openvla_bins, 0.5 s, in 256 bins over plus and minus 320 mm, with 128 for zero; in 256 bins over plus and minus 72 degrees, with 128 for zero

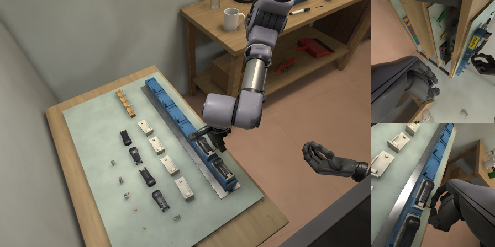R 109 78 746, 34 78 52, -21 -48 85, 0, tips 15 39 108, 21 54 109, 5 45 63, -12 43 55, -28 40 50. L 404 76 762, -62 -77 14, 46 -50 -73, 10, tips 15 -34 124, 22 -59 125, 5 -59 125, -12 -60 122, -31 -61 110. Base. Camera 707, -5 -62 -78

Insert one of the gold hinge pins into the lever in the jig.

126 129 127 128 128 128 0 128 128 128 128 128 128 128 128 128 128 128 128 128 128 128 128 128 128 128 128 128 25 128 128 128 128 128 128 128 128 128 128 128 128 128 128 128 128 128 128
